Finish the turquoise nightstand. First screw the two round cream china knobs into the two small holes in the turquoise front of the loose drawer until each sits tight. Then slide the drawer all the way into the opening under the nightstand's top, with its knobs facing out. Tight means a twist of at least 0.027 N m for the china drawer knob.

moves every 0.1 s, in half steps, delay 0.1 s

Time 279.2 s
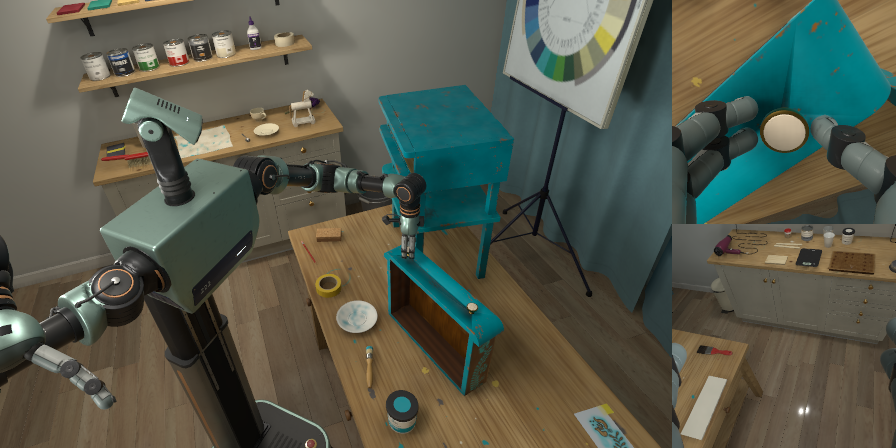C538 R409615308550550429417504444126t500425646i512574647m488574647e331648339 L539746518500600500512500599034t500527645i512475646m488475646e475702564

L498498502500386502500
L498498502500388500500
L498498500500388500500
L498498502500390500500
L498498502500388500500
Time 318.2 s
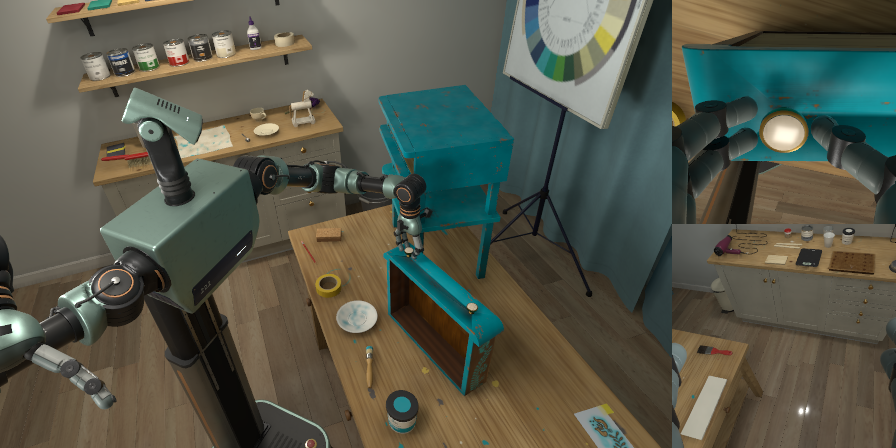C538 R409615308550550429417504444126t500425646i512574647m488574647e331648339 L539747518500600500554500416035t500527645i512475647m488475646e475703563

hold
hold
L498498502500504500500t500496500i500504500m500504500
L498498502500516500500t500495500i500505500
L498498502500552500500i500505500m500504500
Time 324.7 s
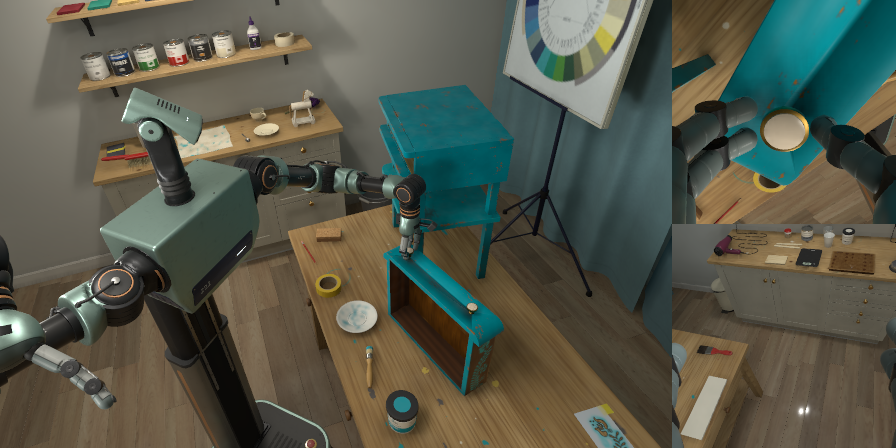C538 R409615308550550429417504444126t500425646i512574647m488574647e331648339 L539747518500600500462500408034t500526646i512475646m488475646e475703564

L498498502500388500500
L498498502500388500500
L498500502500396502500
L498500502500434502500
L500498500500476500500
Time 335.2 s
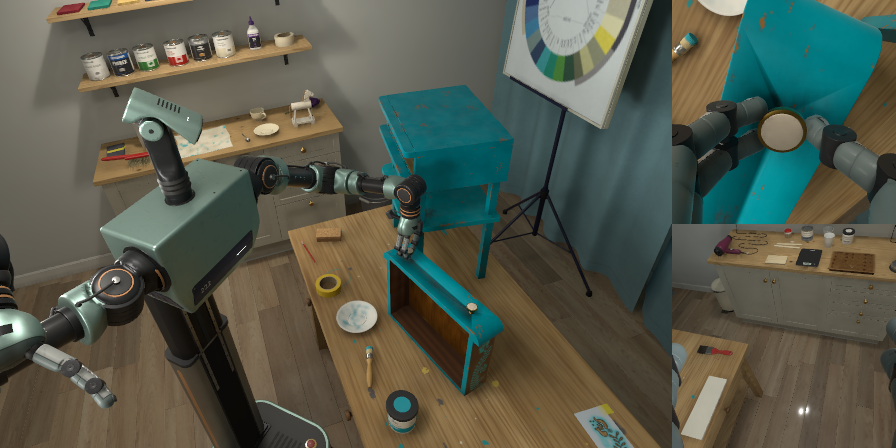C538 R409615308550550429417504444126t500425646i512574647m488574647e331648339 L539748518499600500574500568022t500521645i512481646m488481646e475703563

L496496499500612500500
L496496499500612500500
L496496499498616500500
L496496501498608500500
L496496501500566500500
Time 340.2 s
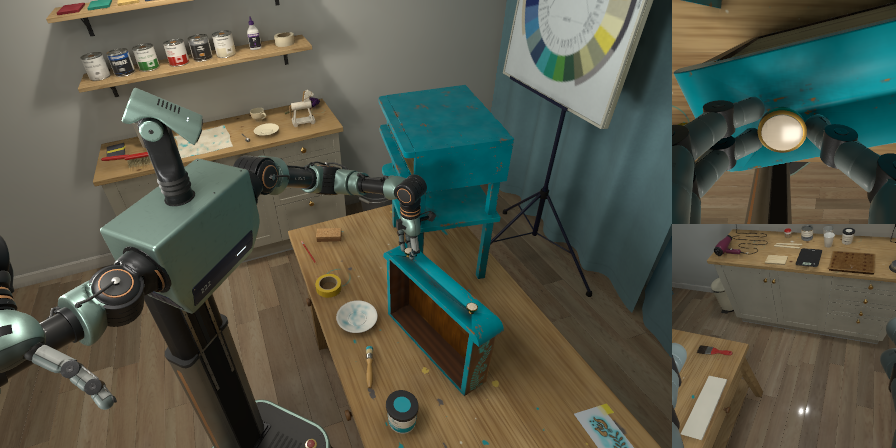C538 R409615308550550429417504444126t500425646i512574647m488574647e331648339 L539747518499600500516500401026t500522645i512479646m488479646e475704563

L497498504500614498500t500490497i500507498m500507498
L497498504500612500500
L497498504500614500500t500490497m500507499
L498498502498614500500i500506499
L498498502498612500500
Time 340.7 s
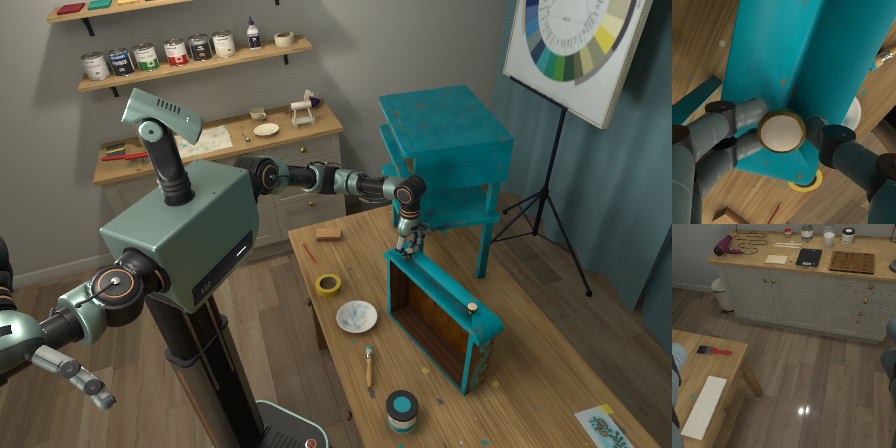C538 R409615308550550429417504444126t500425646i512574647m488574647e331648339 L539747518500600500424500436022t500520645i512481646m488480646e475703563

L500498502500614500500
L500498502500614498500
L498498502498612498500t500492497i500505498m500505498
L500498502498614500500i500504499
L500498500500616500500t500493498i500503499m500504499
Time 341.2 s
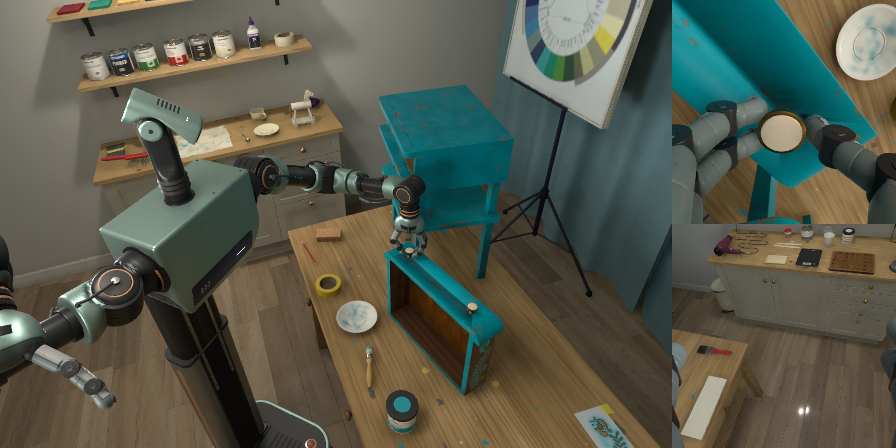C538 R409615308550550429417504444126t500425646i512574647m488574647e331648339 L538747518500600500405500532022t500521645i512481646m488480646e475703563

L500498500500614500500m500504499
L498498500498614500500t500492498i500504499
L498498500498616500500
L500498500500612498500
L500498498500612498500
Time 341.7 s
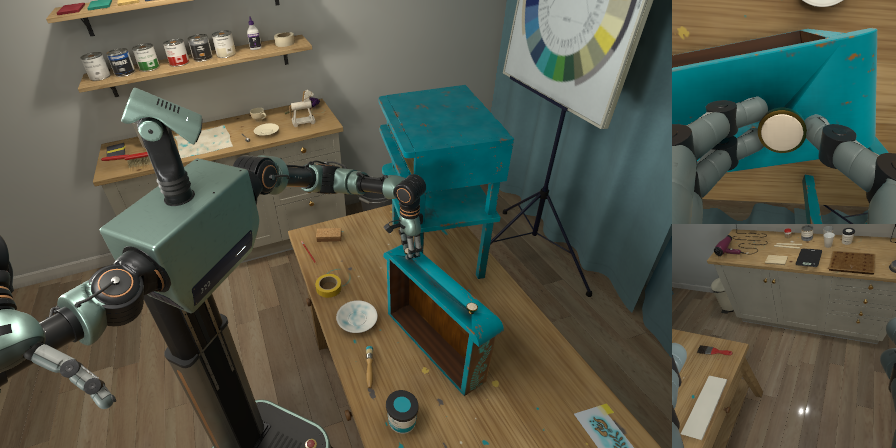C538 R409615308550550429417504444126t500425646i512574647m488574647e331648339 L538747518499600500479500598023t500521646i512481646m488480646e475703563

L498498498498614500500t500493498i500503499
L498498498498612500500m500503499
L498498498500614500500
L498498498500616498500t500494498
L498498498498614500500
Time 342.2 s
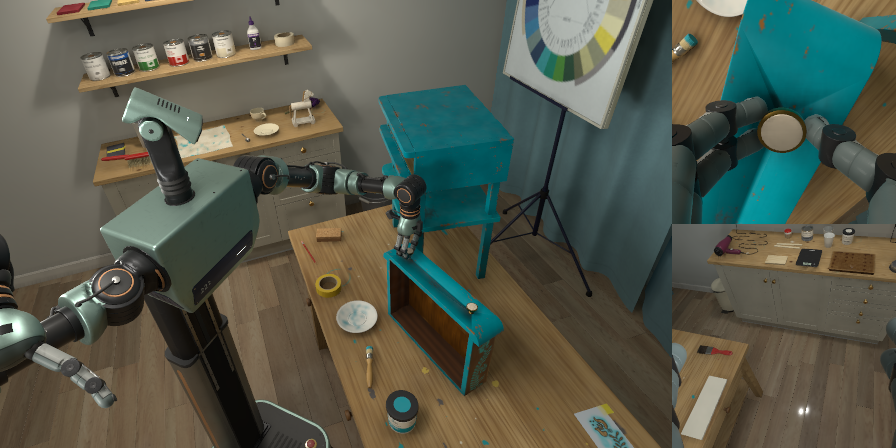C538 R409615309550550429417504444126t500425646i512574647m488574647e331648339 L539748518499600500574500568023t500521646i512481646m488480646e475703563

L496496499498612500500i500503499m500502499
L496498499498614500500
L496498499500612498500
L496498499500606498500t500493498i500504499m500504499
L496498499500568500500m500505499
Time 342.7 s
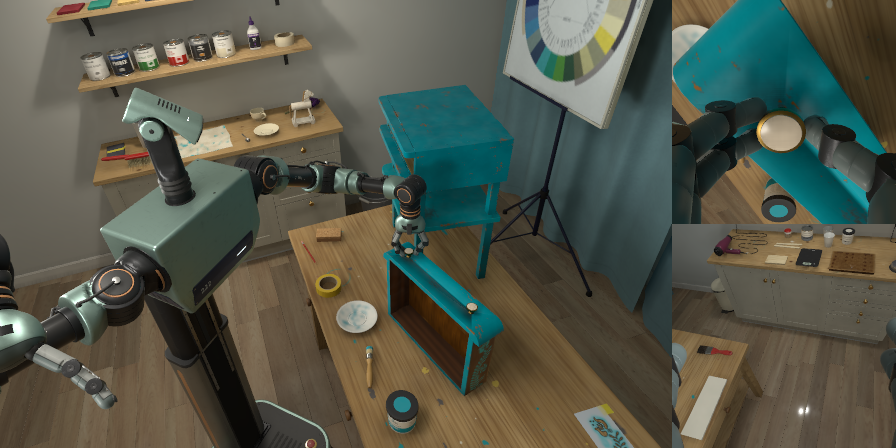C538 R409615308550550429417504444126t500425646i512574647m488574647e331648339 L539748518500600500596500473023t500521645i512481646m488480646e475703563

Lt500491497i500505498m500506499
hold
Lm500505499
Lt500494498i500504499m500504499
L496496501500496500500t500498500i500501500m500501500
L496496501500492500500t500501500i500499500m500499500
L496498501500488500500t500502500i500498500m500498500
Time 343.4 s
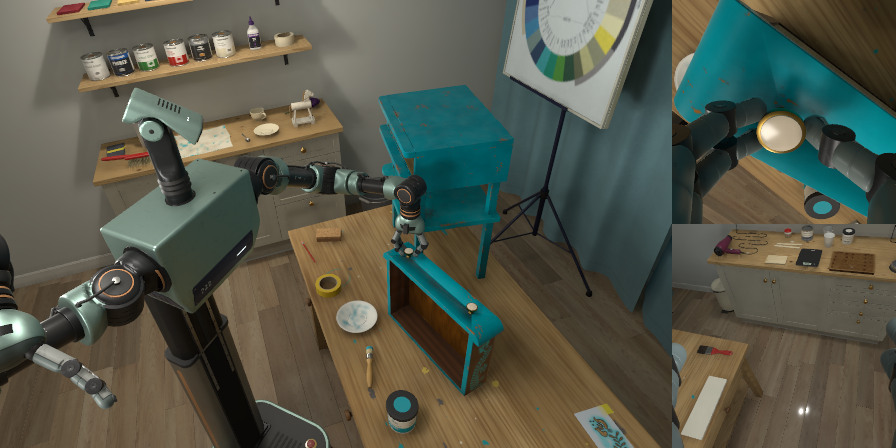C538 R409615308550550429417504444126t500425646i512574647m488574647e331648339 L539748518499600500589500455023t500521646i512481646m488480646e475703563

L496498501500478500500t500503500i500496500m500496500
L498498502500444500500t500503500i500496500m500496500
L498498502500410500500
L498498502500392500500t500502500
L500498500500386500500i500499500m500499500
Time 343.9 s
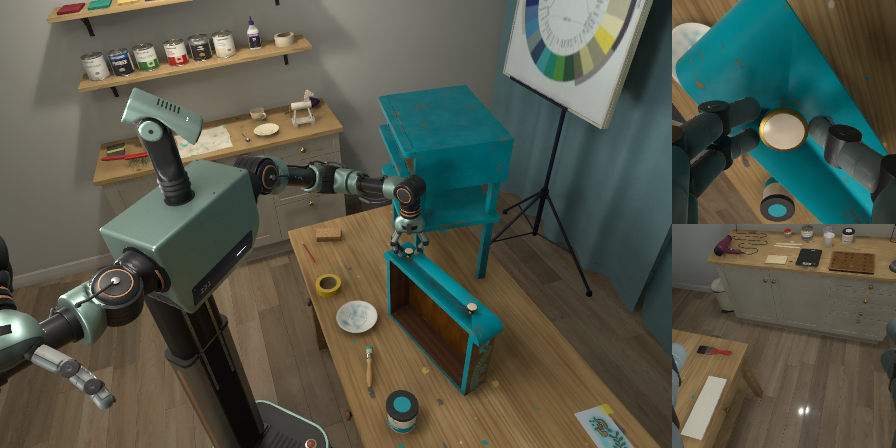C538 R409615308550550429417504444126t500425646i512574647m488574647e331648339 L539747518499600500600500493032t500525646i512476646m488476647e475703563

L500498500500388500500i500499500
L498498502500386500500
L498498502500388502500i500499500
L498498502500388502500
L498500502500388500500
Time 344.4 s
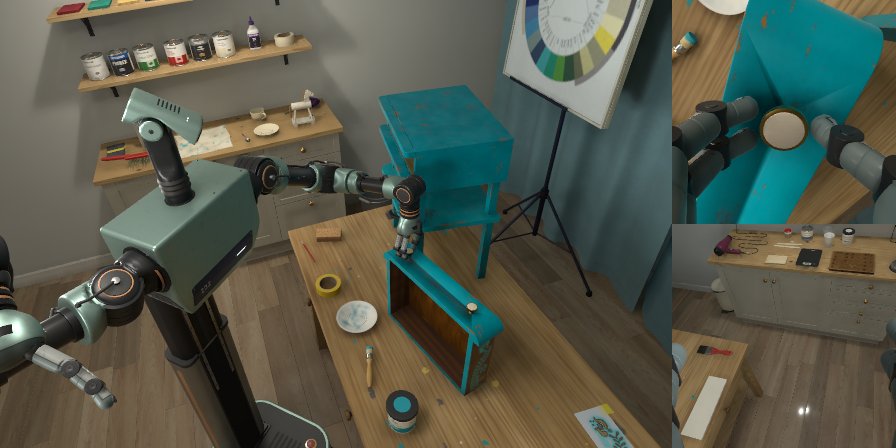C538 R409615308550550429417504444126t500425646i512574647m488574647e331648339 L539747518500600499558501581034t500526646i512475646m488475647e475703564

L498498502502388500500
L498498502500388500500
L498498502500390500500
L498498502500388502500
L498498500500388502500
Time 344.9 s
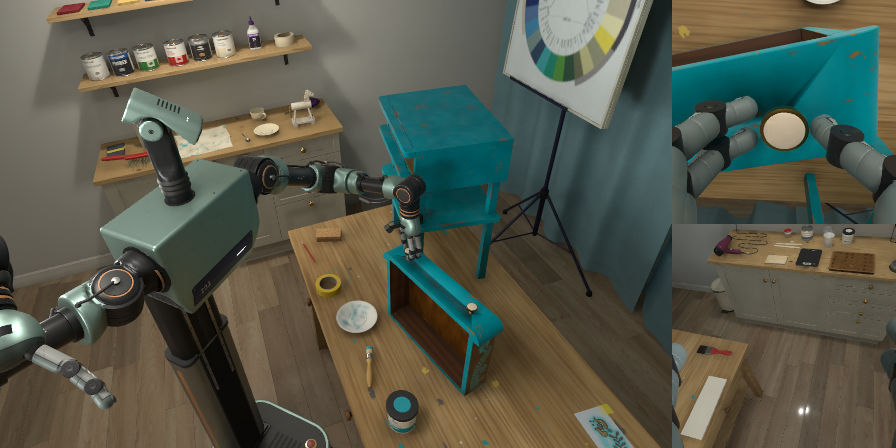C538 R409615308550550429417504444126t500425646i512574647m488574647e331648339 L539747518500600500461500592034t500526646i512475646m488475647e475703564

L498498502500388500500
L498498502500390500500
L498498502500388500500
L498500502500388500500
L498500502500386500500
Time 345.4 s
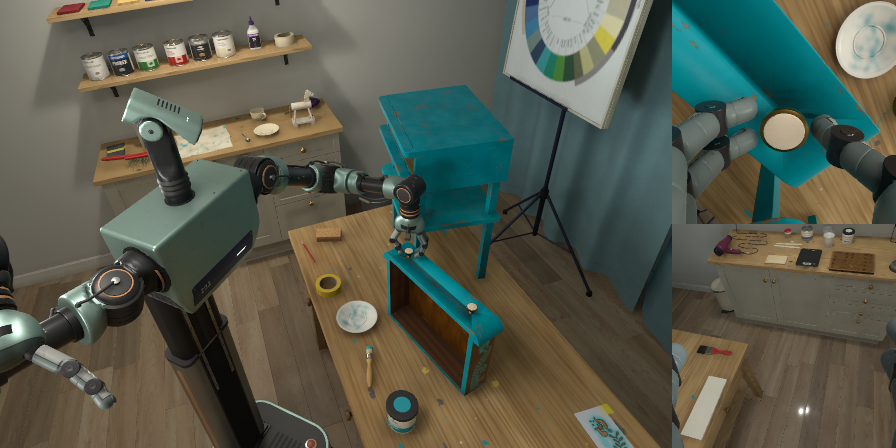C538 R409615308550550429417504444126t500425646i512574647m488574647e331648339 L539747518500600499401500515034t500526646i512475646m488475647e475703564

L498498502500388500500
L500498500500386502500
L498498500500386502500
L498498502502390500500
L498498502502390500500
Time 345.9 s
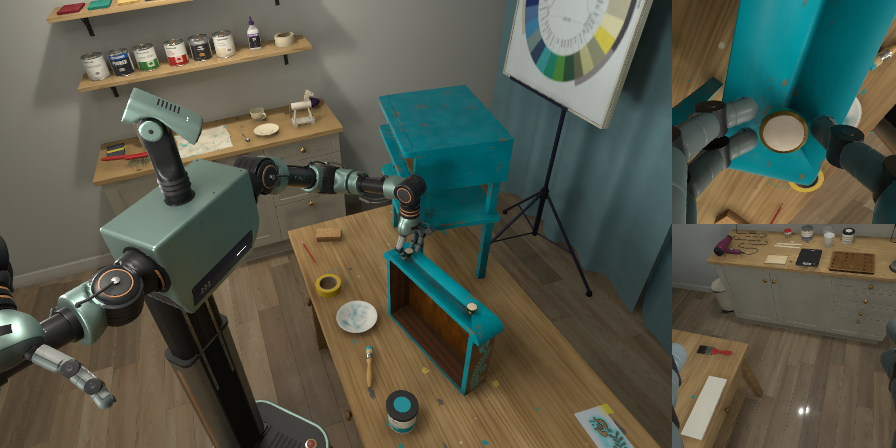C538 R409615308550550429417504444126t500425646i512574647m488574647e331648339 L539747518499600499437499423034t500526646i512475646m488475647e475703563

L498498502500388500500
L498498502500390500500
L498498502500388500500
L498498502500392500500
L498498502500434500500
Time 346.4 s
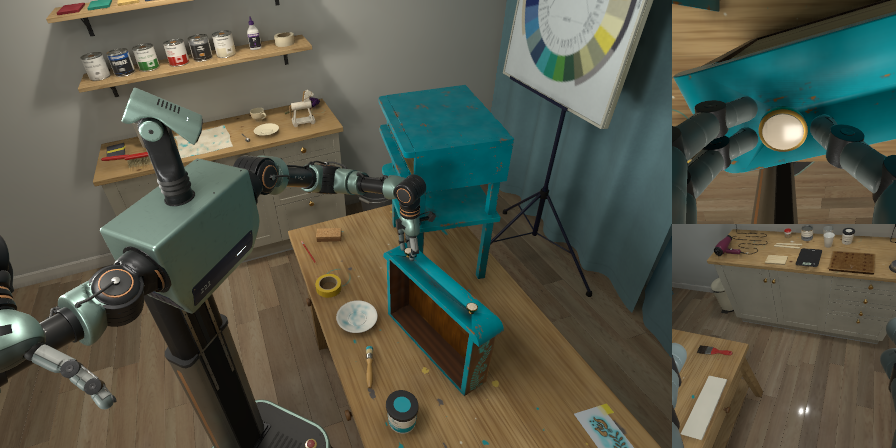C538 R409615308550550429417504444126t500425646i512574647m488574647e331648339 L539747518500600500532500405034t500526646i512475646m488475647e475703563

L498500502500474500500
hold
hold
L498498500500504500500t500495499i500504500m500504500
L498498500500516500500t500494499m500505500
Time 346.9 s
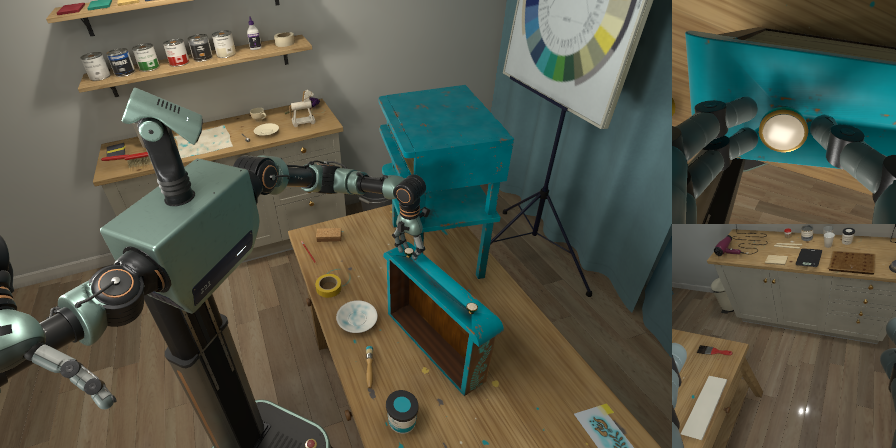C538 R409615308550550429417504444126t500425646i512574647m488574647e331648339 L539748518500600500558500419034t500526646i512475646m488475647e475703564

L498498502500552500500i500504500m500505500
L498498502500590500500t500499500i500501500m500501500
L498498502500610500500t500496499i500502499m500502499
L498498502500614500500t500492497i500505498m500505498
L497498504498612500500t500490496i500506498m500507497
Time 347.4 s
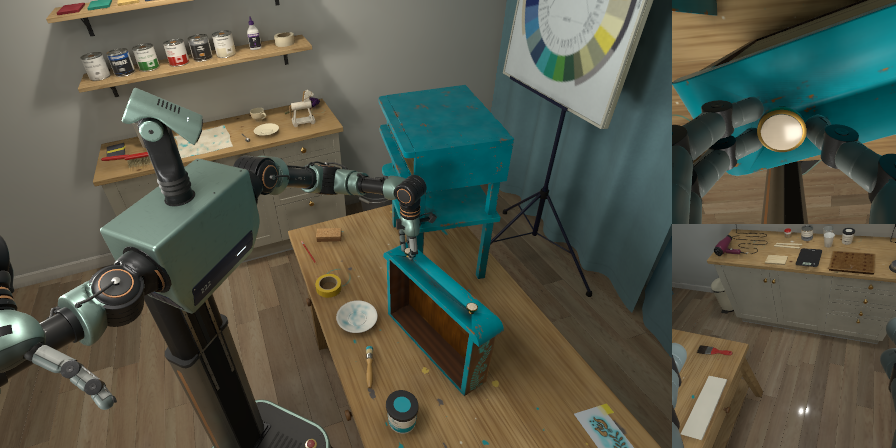C538 R409615308550550429417504444126t500425646i512574647m488574647e331648339 L539748518499600500506500400026t500522645i512479646m488479647e475704563

L499498504498614498500t500491497m500506498
L499496504498614498500t500491497i500506499m500507498
L498496502500614500500
L498496502500612500500
L498496500500612498500
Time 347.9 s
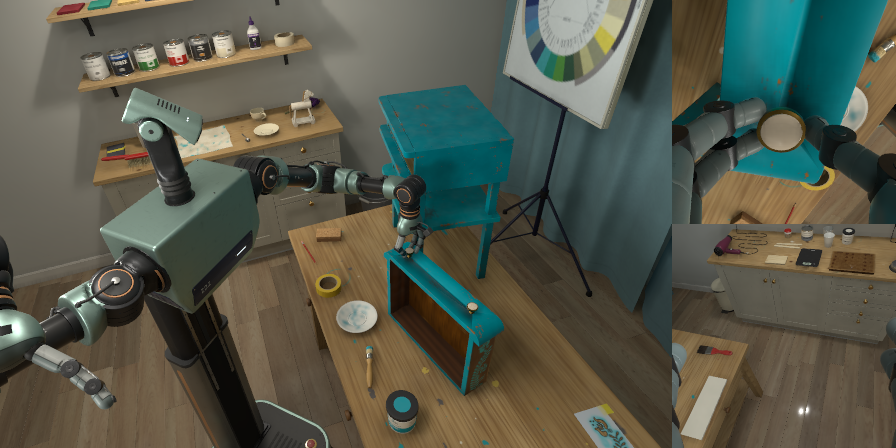C538 R409615308550550429417504444126t500425646i512574647m488574647e331648339 L539748518499600500417499444023t500520645i512480646m488481646e475703563

L498496500498616498500
L498498500498616500500
L500498500500612500500
L500496500500612500500
L498496500500614500500
